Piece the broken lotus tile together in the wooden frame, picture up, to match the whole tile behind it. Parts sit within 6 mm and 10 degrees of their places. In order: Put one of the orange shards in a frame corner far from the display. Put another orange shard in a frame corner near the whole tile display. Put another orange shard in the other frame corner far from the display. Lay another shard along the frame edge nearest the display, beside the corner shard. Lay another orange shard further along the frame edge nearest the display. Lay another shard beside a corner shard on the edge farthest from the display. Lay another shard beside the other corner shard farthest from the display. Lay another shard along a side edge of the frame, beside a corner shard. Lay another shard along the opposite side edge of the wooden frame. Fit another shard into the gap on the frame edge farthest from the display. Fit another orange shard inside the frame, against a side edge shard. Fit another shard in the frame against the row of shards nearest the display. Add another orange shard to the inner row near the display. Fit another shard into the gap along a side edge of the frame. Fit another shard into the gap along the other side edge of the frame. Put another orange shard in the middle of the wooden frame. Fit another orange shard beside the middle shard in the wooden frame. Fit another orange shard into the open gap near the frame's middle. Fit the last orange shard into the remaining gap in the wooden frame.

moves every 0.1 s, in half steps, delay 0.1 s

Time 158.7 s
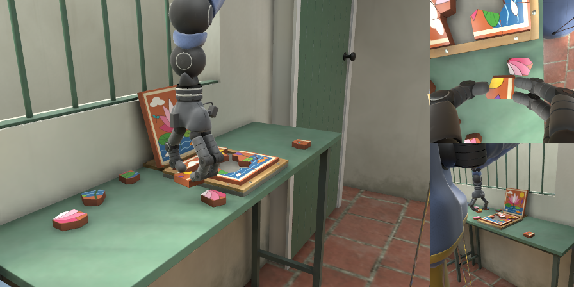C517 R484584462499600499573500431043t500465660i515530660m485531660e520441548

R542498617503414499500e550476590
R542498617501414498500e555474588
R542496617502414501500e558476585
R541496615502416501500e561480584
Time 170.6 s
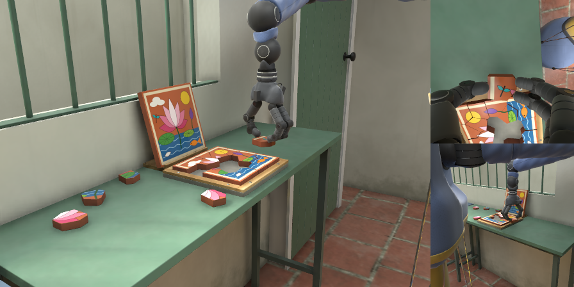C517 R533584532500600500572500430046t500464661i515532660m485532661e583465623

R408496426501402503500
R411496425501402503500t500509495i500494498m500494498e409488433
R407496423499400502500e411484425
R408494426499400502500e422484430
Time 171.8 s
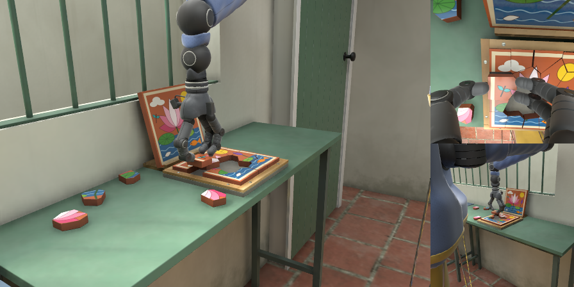C517 R486586496501600500557500582046t500464660i515533661m485533661e536457581

R501496498
hold
hold
hold
R502500496502502501500
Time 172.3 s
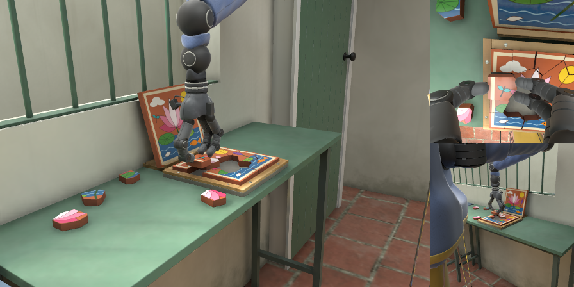C517 R485586495500600499556500583046t500464660i515533661m485533661e536457581

R503504497503502497500
R503508497504502495500
R503508499503502497500
R503506499
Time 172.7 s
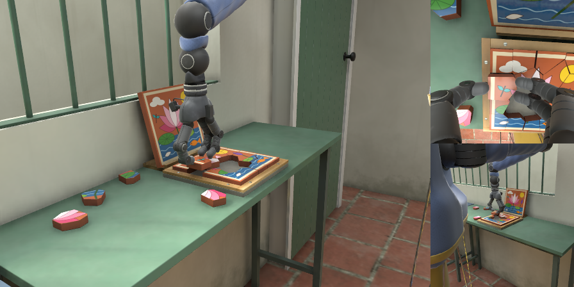C517 R485587495502600501557498582046t500464660i515533661m485533661e534457579

R503502499
R503502497
R503504497
R503506499
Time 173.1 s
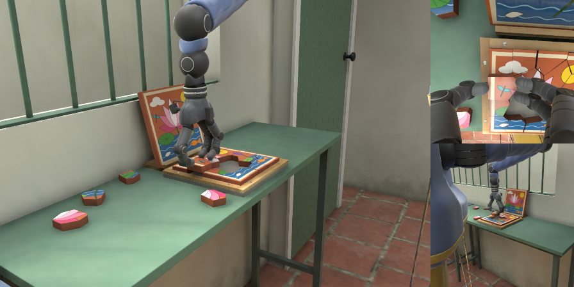C517 R486589495502600502557497582046t500464660i515533661m485533661e533458579

R501506498
R501506498
R501506498
R501504498
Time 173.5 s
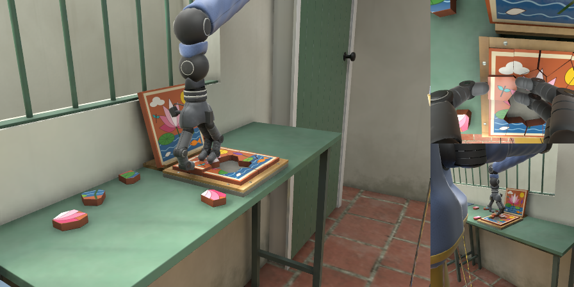C517 R486591495502600502557497582046t500464660i515533661m485533661e533459578

R501500498
R501500498
hold
hold
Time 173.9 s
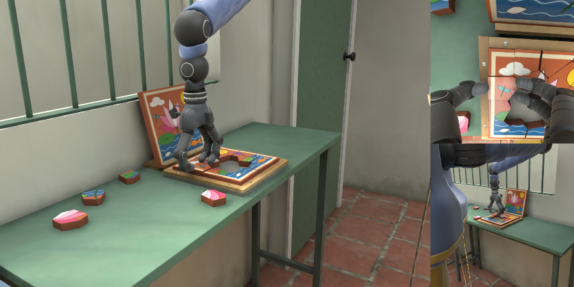C517 R485592495502600502557497582046t500464659i515533661m485533661e533460578

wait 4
Rt500505498i500496499m500496499
R501494498t500501500i500499500m500499500
R501492498t500499501i500501500m500501500
R501490498t500497504i500503500m500503500
R503488499t500496507i500505503m500505503
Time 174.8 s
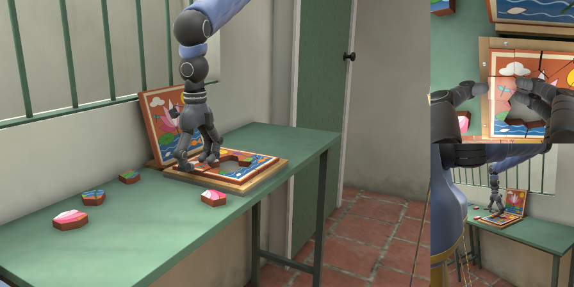C517 R485592495502600502557497582046t500464660i515533661m485533661e533460578

R502484496500502500500t500498504i500506506m500506506
R492474488500510500500t500499501i500504505m500504505
R478464475499520502500t500498500m500501502
R458470457497536503500t500499499i500499500e480492467
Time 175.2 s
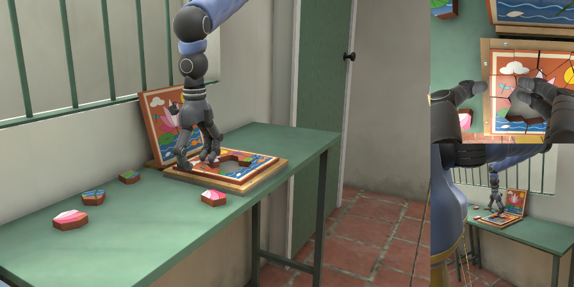C517 R485589495502600501560498580056t500461665i515539666m485539666e533459578

R441484441497552503500i500499500e466506448
R426494425499566502500t500500499e454520427
R416498414500576500500e447528408
R413498411500578500500e448528400
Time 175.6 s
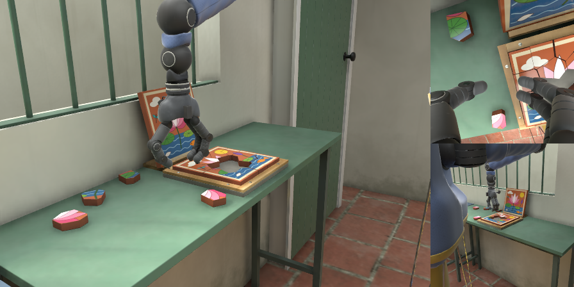C517 R472585483501600500584500554056t500460664i515539666m485539666e526459567

R410496407500582500500e450506390
R410496407499582502500e454504378
R411496410501580503500e460514384
R411498410501580503500e464512374
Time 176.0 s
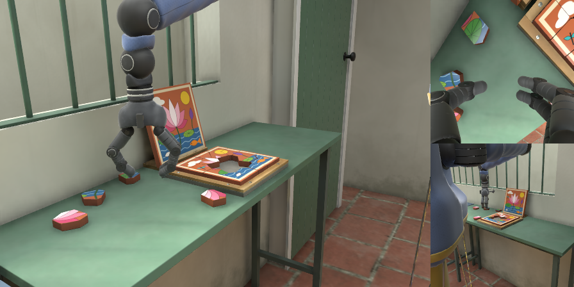C517 R453585465502600499600498499057t500460664i515539666m485539666e516461544

R410494412501580503500e469512368
R412500412501576503500
R420504420499570502500
R432508432499560502500
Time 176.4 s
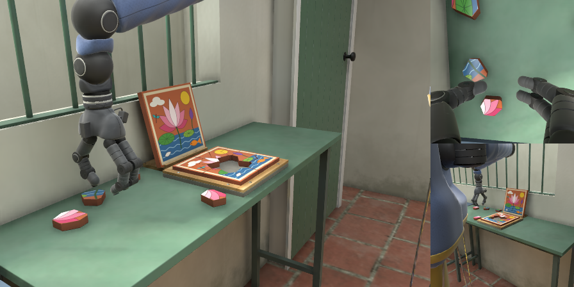C517 R434585446501600500583499445057t500460664i515539666m485539666e509465517

R449514449501548503500
R467512466500532504500
R482508481501518503500
R494500495501508503500
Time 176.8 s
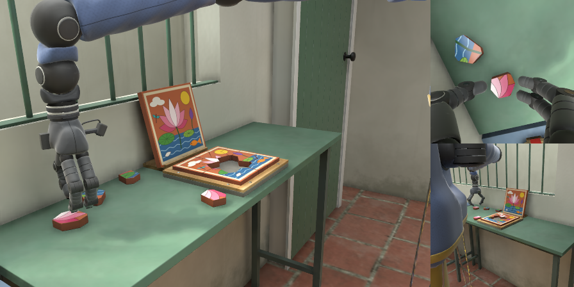C517 R422588435501600499558499419057t500460664i515539666m485539666e508473496

hold
R503498499
hold
hold
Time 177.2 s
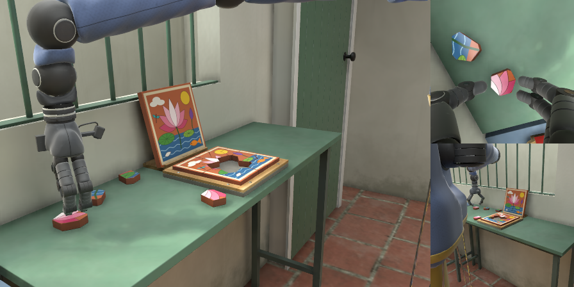C517 R421589434500600499555499417057t500460664i515539666m485539666e508473494

hold
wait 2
R504496502
hold
R502498501
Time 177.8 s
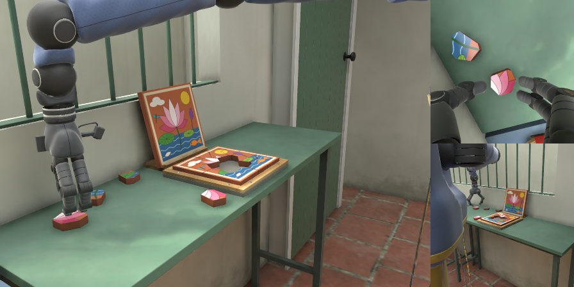C517 R421589434500600499555500417057t500460664i515539666m485539666e508473494

hold
hold
hold
R503512497
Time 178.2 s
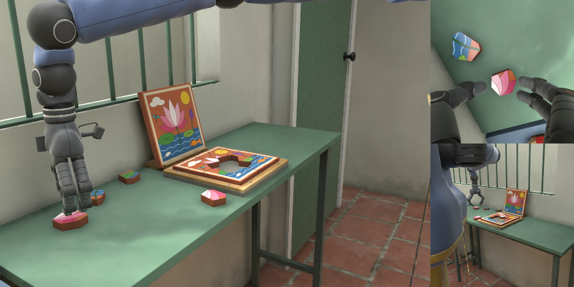C517 R421589434500600499555499417057t500460664i515539666m485539666e508474494

R504528495502500501500
R506534496
R503524497
R502512501500500500500
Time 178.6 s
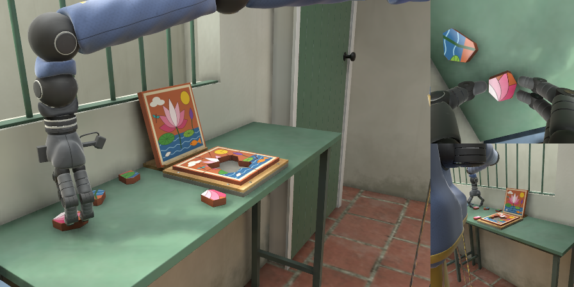C517 R421595434500600500555500417057t500460664i515539666m485539666e508477493

hold
hold
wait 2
Rt500505495i500495494m500495494
Rt500505494
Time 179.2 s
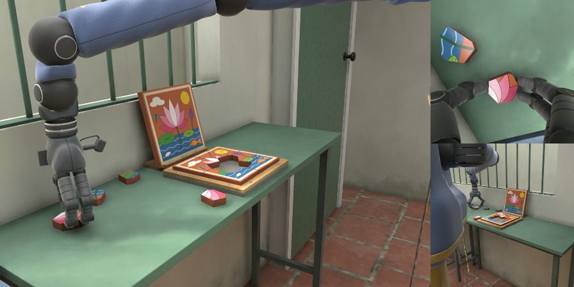C517 R421596434500600500555500417057t500460664i515539666m485539666e508478492

Ri500496495m500495495
Ri500501499m500496498
Rt500501500i500502501m500496500
Rm500497500
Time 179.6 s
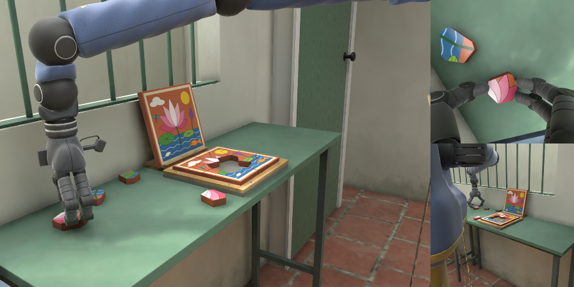C517 R421596434500600500555500417046t500465659i515534661m485534660e508478492

Rt500499503i500499499m500499499
Rt500503501i500496498m500497498
Rt500506500i500494498m500495498
Rt500507498i500494498m500494498
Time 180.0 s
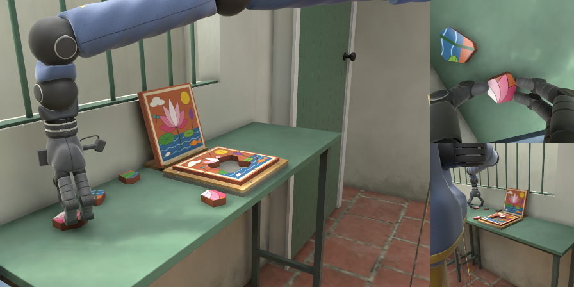C517 R421596434500600500555500417047t500464660i515534660m485532660e508478492

Rt500508497i500494498m500493498
Rt500508496
hold
hold
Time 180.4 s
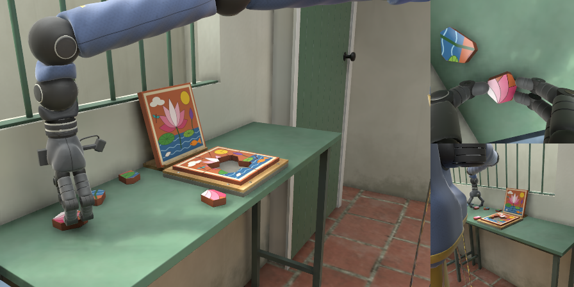C517 R421596434500600500555500417046t500464660i515533660m485533660e508478492

R503496499
hold
R503494499
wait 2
R503494499
R503490499
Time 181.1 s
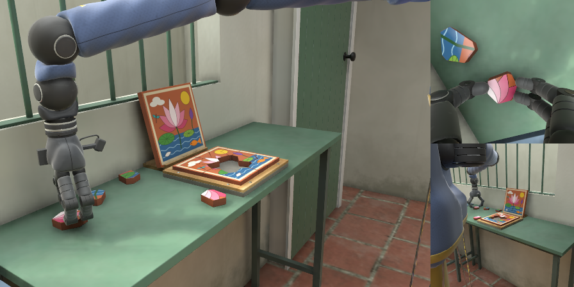C517 R421595434500600500555500417046t500464660i515533660m485533660e508478492

R503486499
R511478505500498500500
R520466513500492500500e499474526
R536456532500486500500e499446556
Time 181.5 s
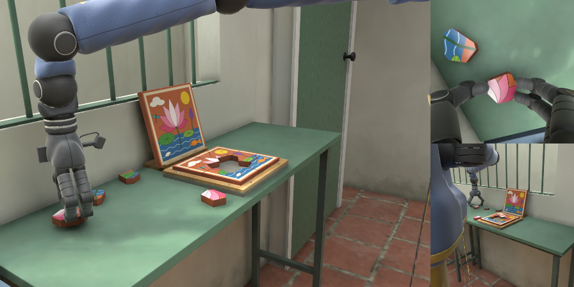C517 R421593434500600500556500417046t500464660i515533660m485533660e508476494

R555456549500478500500e501438586
R573464568500472500500
R586472578500466500500
R595486586501462498500
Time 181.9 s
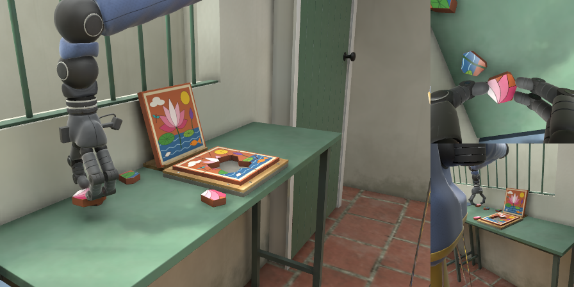C517 R431585444499600500567501426046t500464660i515533660m485533660e509464513

R597492587501462498500
R597496587501462498500t500509496i500495499e534478616
R597498587501460498500e538480611
R594496588499460497500e541480604
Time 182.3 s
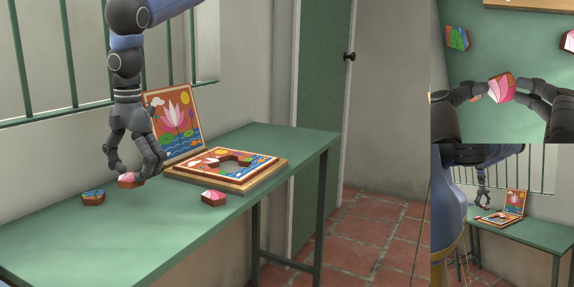C517 R451584462498600500585502447046t500464660i515533660m485533660e515457541

R594496588499462497500
R598498590502462496500
R597498587501462498500e555508603
R594498588501462498500
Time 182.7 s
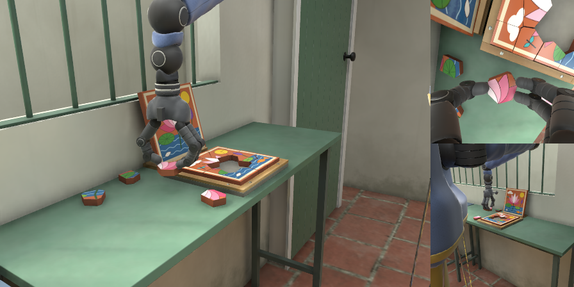C517 R471584480499600500596501473046t500465660i515533661m485533661e525453564

R595498591501460498500
R592496587501462498500
R590498582503464499500
R580500571503468499500e563500574
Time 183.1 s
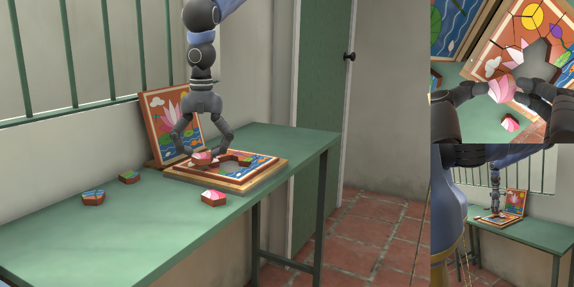C517 R490584499499600499600501501046t500465660i515533661m485533661e539454585

R565502560501474498500e553500557
R547504543501482498500
R528504526501488498500
R515502511
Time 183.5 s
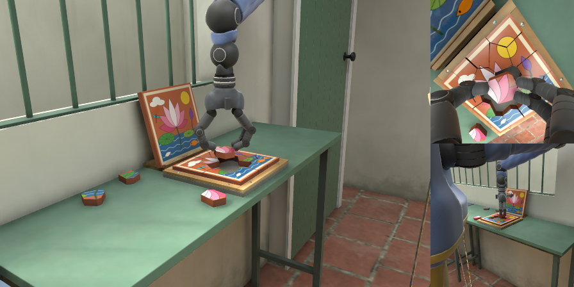C517 R504585512499600499598501520046t500465660i515533661m485533661e551454598

R506500501501498498500
hold
hold
hold
